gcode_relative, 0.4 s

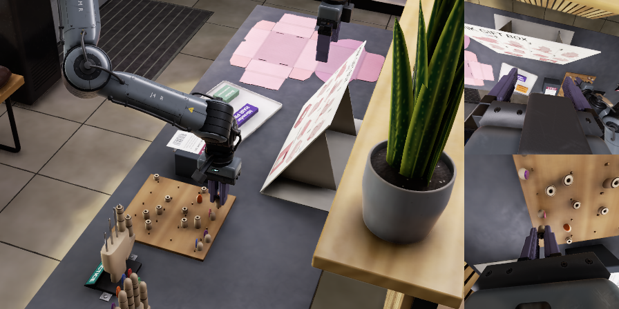R 409 -330 61, 0 0 -100, -100 0 0, 15. L 575 -54 377, 0 0 -100, 0 -100 0, 94. Base. Camera 821 -1441 1163, -25 73 -63, 94 35 3

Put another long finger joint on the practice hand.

T1 G91 G1 X-20.3 Y-40.5 Z69.1 A0.0 B0.0 C0.0 S0.0
